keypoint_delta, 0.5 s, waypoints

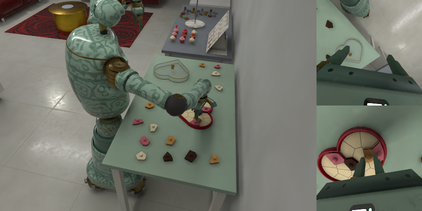R 232 923 939, 0 100 -1, -50 -1 -86, 24. L -132 623 1491, 0 100 0, -38 0 92, 110. Base. Camera 1842, 0 67 74, 100 -1 0

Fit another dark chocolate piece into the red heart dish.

R454485305498500519500500487 L500500500
